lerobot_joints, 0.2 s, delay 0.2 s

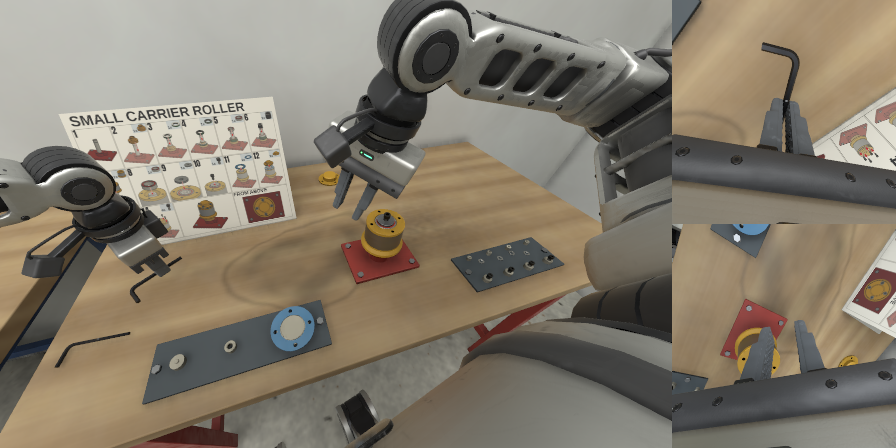R joints 105 62 -82 134 100 -87 -51, 345 -177 197, 23 16 -96, 80 53 28, 25. L joints 102 34 -111 98 90 -74 -2, 482 150 67, 13 5 -99, 90 42 14, 6. Torso joints 364. Base. Camera 113 -37 421, 64 -32 -70, -45 -89 0
{"right_j1.pos": 104.9, "right_j2.pos": 62.1, "right_j3.pos": -82.2, "right_j4.pos": 133.6, "right_j5.pos": 99.7, "right_j6.pos": -87.4, "right_j7.pos": -50.6, "right_grip.pos": 23, "left_j1.pos": 102.2, "left_j2.pos": 34.1, "left_j3.pos": -110.8, "left_j4.pos": 97.9, "left_j5.pos": 90.3, "left_j6.pos": -74.1, "left_j7.pos": -1.9, "left_grip.pos": 5, "t1.pos": 364.4, "forward.pos": 0.0, "left.pos": 0.0, "turn_left.pos": 0.0}

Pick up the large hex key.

{"right_j1.pos": 95.7, "right_j2.pos": 53.4, "right_j3.pos": -77.5, "right_j4.pos": 123.1, "right_j5.pos": 103.7, "right_j6.pos": -66.5, "right_j7.pos": -91.1, "right_grip.pos": 20, "left_j1.pos": 109.5, "left_j2.pos": 39.8, "left_j3.pos": -107.8, "left_j4.pos": 120.9, "left_j5.pos": 80.0, "left_j6.pos": -64.9, "left_j7.pos": -29.2, "left_grip.pos": 0, "t1.pos": 363.7, "forward.pos": 0.0, "left.pos": 0.0, "turn_left.pos": 0.0}
